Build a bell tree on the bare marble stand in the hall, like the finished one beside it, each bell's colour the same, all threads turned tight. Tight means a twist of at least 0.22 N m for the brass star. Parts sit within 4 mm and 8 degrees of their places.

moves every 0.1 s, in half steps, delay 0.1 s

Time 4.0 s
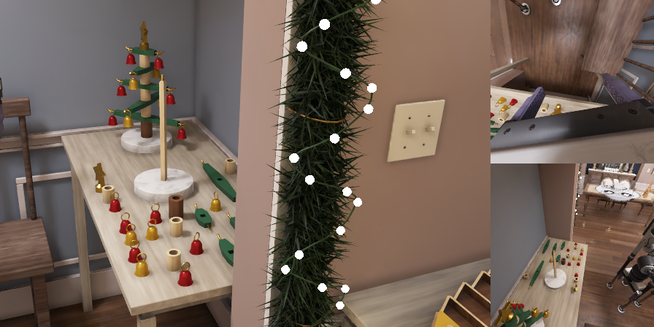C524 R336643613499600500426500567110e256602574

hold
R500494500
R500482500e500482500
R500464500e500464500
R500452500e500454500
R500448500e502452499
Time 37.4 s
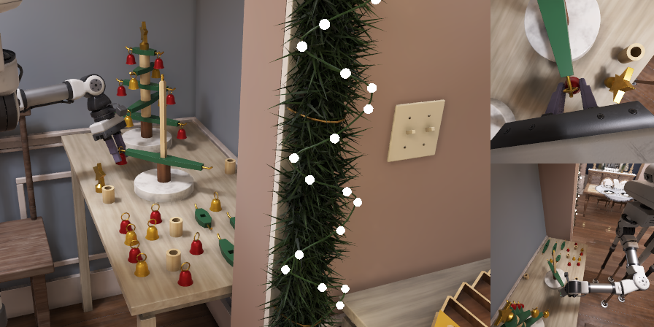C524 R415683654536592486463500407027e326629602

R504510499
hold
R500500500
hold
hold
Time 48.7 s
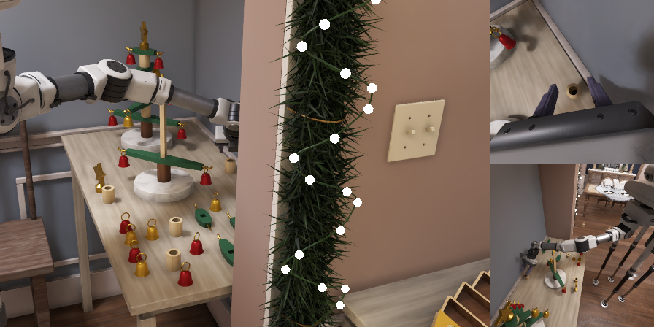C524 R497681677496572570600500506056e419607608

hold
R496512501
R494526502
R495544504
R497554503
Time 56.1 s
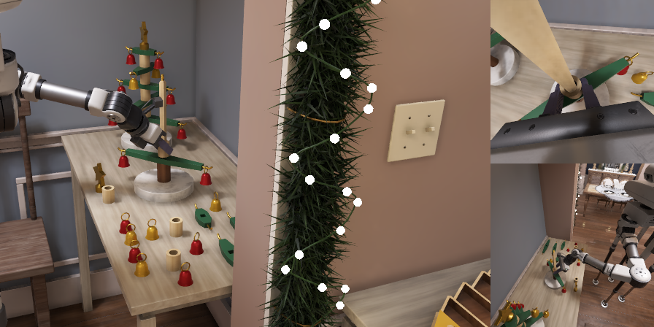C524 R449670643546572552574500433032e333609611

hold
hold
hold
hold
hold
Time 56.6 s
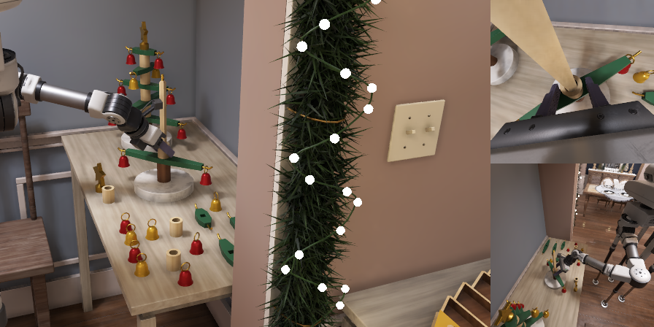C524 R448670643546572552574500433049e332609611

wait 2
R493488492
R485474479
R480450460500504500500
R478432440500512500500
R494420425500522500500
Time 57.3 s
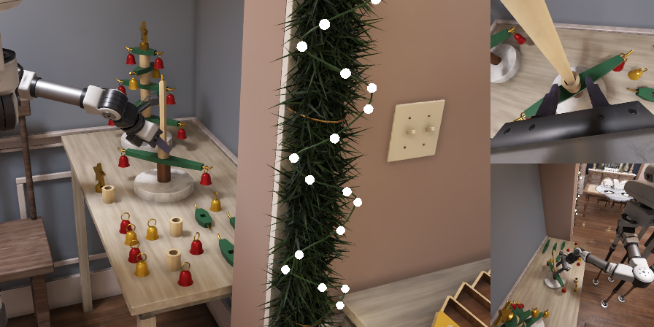C524 R445660635548572550572500430049e327603608

R518422415498532501500e489426493
R556434414499542502500e524430511
R584450416501550502500e551446524
R607466424500554500500e575460534
R616480434498556501500e590466536
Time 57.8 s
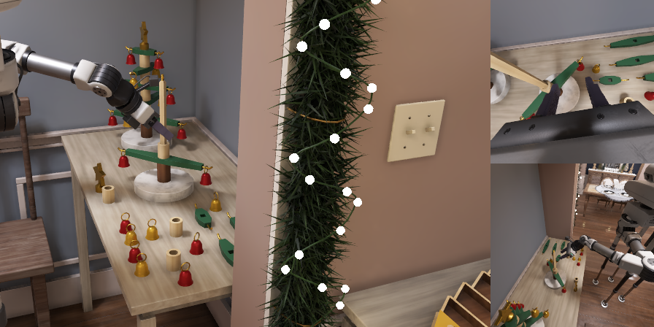C524 R457645615561573531545501410049e335588611

R623490442498560501500
R624496448500564500503
R620502456500568500500
R616506461500568500500
R613514466500572500500e616584519
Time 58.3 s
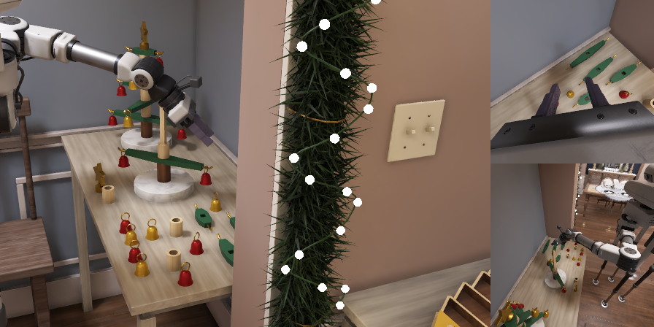C524 R489644601567574492489500401052e364587619

R609520467500576500500
R606526464500578500500
R602532459502578499500
R596544457502574499500
R584558458501564498500
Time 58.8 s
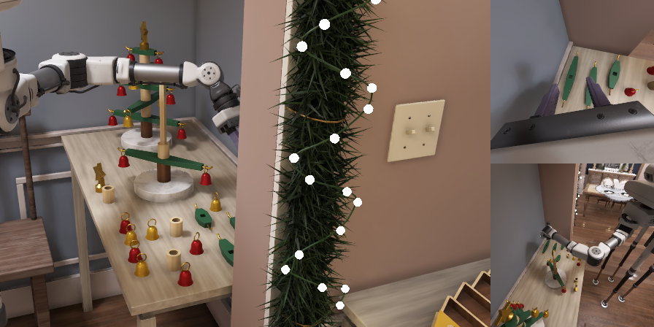C524 R518650591546574451427499431052e404609614

R564564464501546498500
R545564476502524499500
R529572487502508499500
R520588492502502499500
R515586493
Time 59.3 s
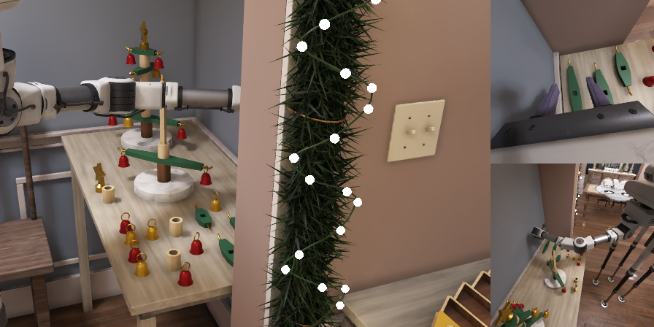C524 R531668584530574440410500456052e426618601

R510562497
R502534499
R499514502
hold
hold
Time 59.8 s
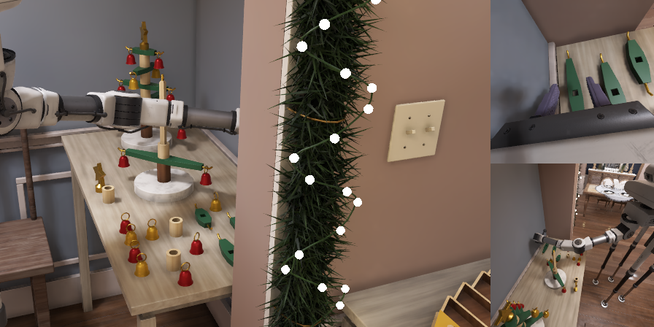C524 R532680583530574440410500456052e428622598

hold
R502514501
R504532501
R504554501
R504566501500498500500
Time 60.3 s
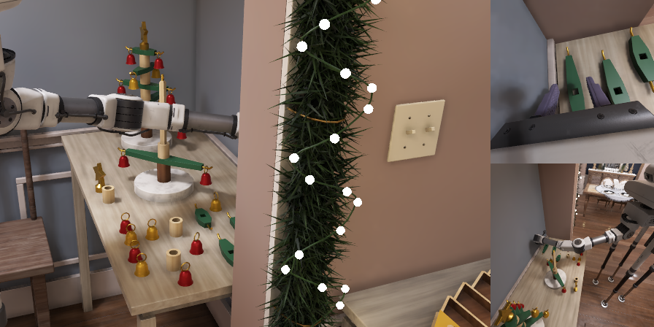C524 R533686583530574440410500456052e430625596

R502560501
R502544501
R501530502
R500522500
R500512500
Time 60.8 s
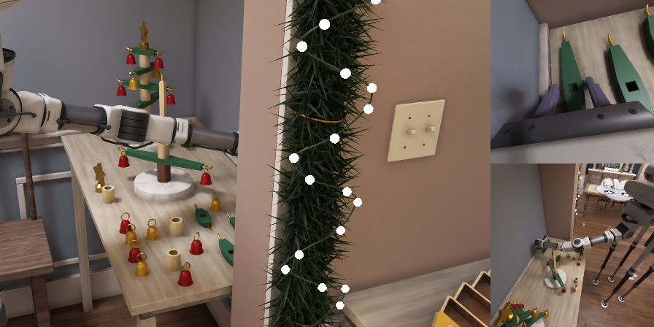C524 R533698584530574440411500455052e433630591

hold
hold
R500500500500500500460
R500500500500500500460
R500500500500500500460
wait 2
R500500500500500500460
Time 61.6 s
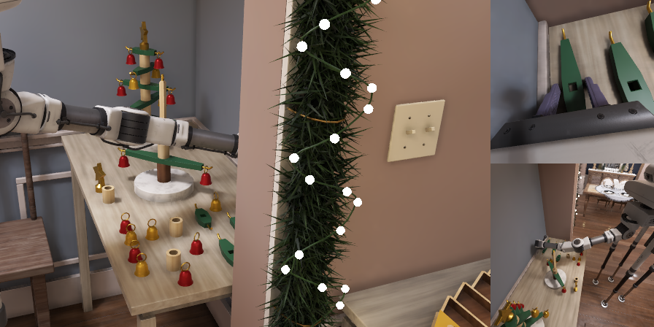C524 R533698584530574440411500455036e433630590

R500500500500500500490
R500500500500500500490
R500500500500500500490
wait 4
R500484500
R498462501
R490430503
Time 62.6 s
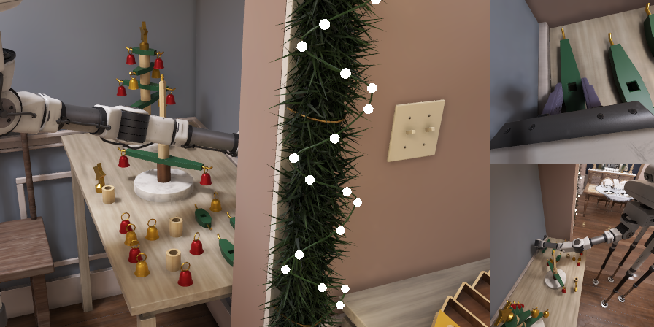C524 R533695583530574440411500455035e431629593

R483404505
R477386507500494500500
R473378508500488500500
R466376510498484501500
R462378513498480501500
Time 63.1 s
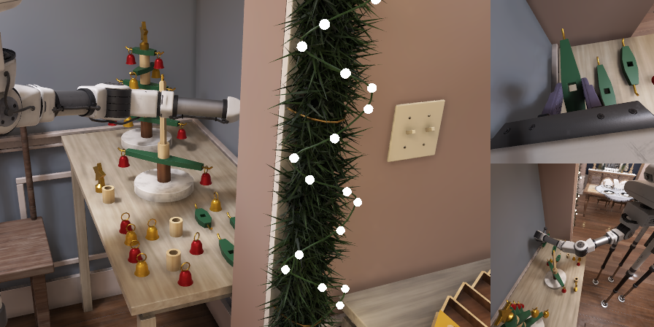C524 R527666585535575443415500448035e416616608

R458380515500478500500e430434546
R455380516500478500500e426430539
R451380519498476501500
R450382521498472501500
R446388522500470500500
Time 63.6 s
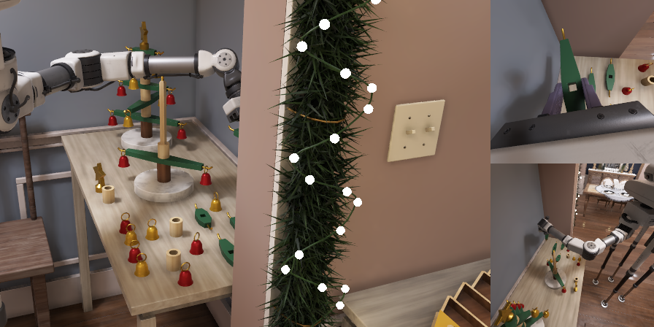C524 R515634590547575453429500429035e397598617

R443390525500468500500
R436394532498464501500
R432398539498458501500
R425408548500452500500
R416422554500444500500e384414474
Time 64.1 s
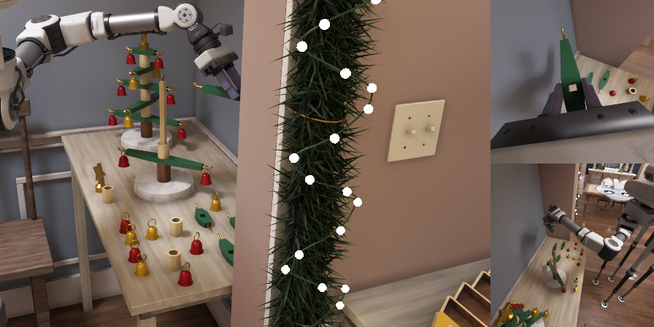C524 R497606600561574473460500408035e372578618

R406442564500436500500e378422463
R398462572498430501500e383460466
R394482578498426501500e393492471
R390500579500422500500e403498469
R385512576500424500500e413506468
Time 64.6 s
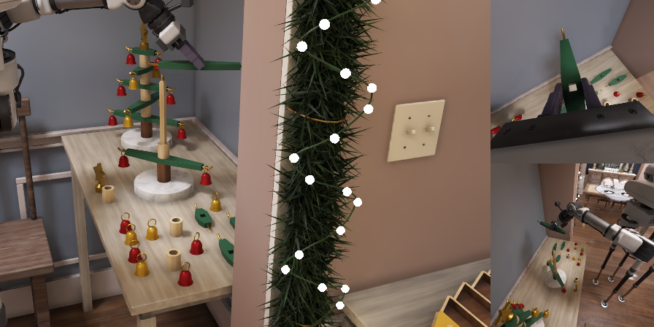C524 R470598619565574516523500403035e342568609

R382518573500426500500e420500462
R380522572498426501500e432498462
R380522567499424502500e445504471
R394522559499426502500e465500479
R417522550500432500500e491508497
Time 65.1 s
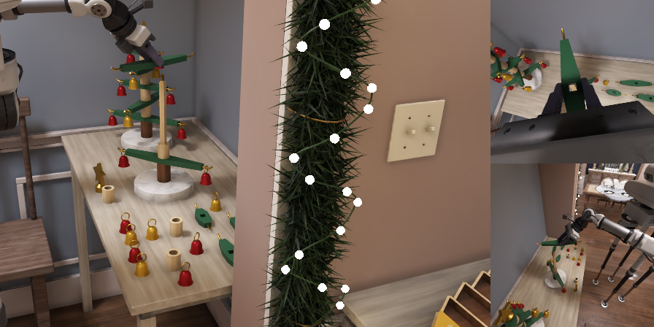C524 R439602636541574553579500439035e325569600

R456516534500448500500e516504512
R491510519500466500500e532494517
R507504508501482502500
hold
hold
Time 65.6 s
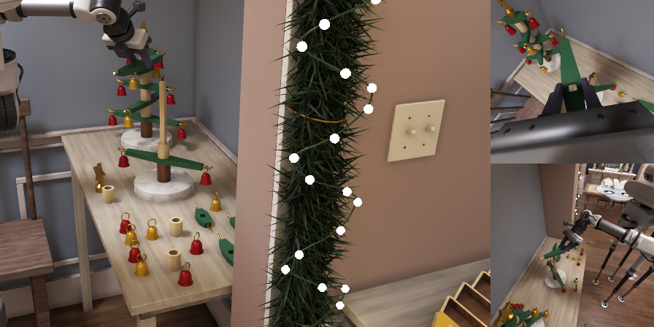C524 R434605641524574563593500464035e329568603

hold
R515502502
R533504505
R550506506e548506527
R559508507501500498500e558530539
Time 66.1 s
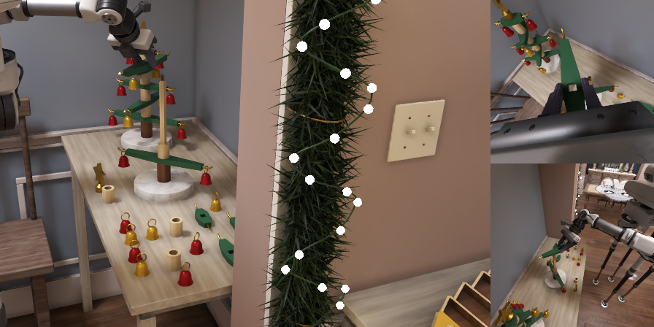C524 R442606642525574563593500463035e335568606

R550516506e552534534
R533524505
R515526502
R504526501
R500528500
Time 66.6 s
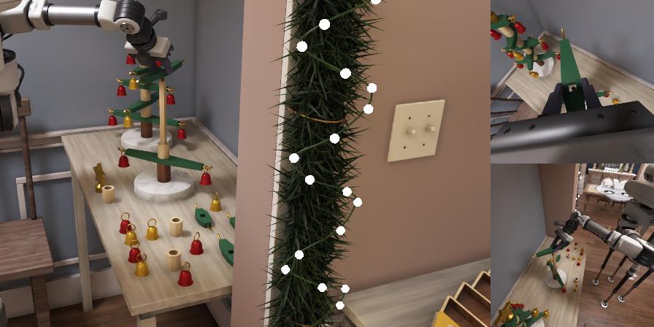C524 R448611643525573563593499464035e343574611

R500526500
R499526498
R499528498
R500540500
R501556502
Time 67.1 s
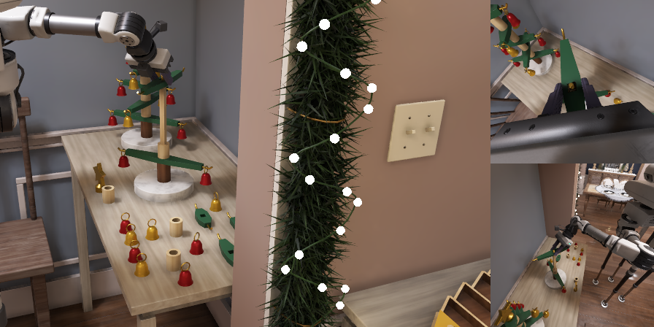C524 R448619643525573563593500463035e342578612

R502574499
R500590500
R500598500e509532508
R500598500e512524507
R500596500
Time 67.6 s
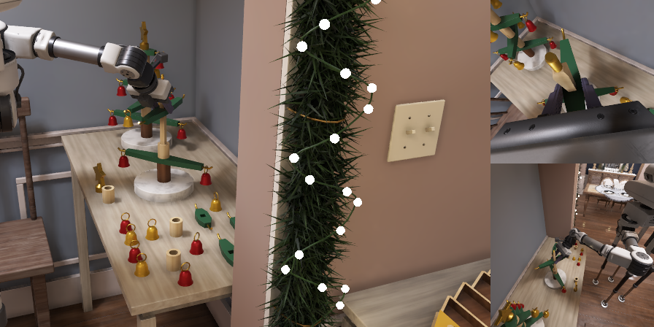C524 R448643643525573563593500463035e344586615

R500592500
R500572500
R500548500500498500500
R500530500
R501522502498500501517
